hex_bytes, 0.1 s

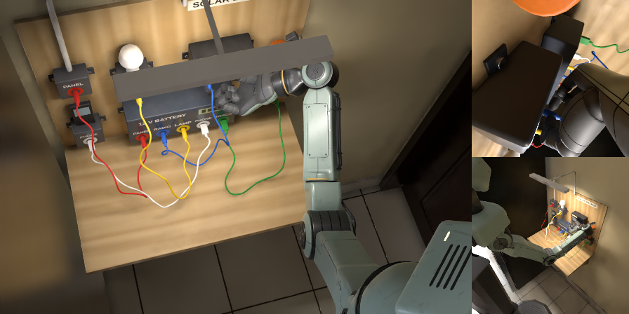R 9 1211 763, -99 -15 5, -15 99 -7, 5, tips 21 40 128, 24 72 132, 8 54 76, -13 51 67. Base. Camera 2405, 6 90 43, 100 -7 0

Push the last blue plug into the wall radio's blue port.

800800800800800800F1E80780F8008008008008007F88298007F482A800800800
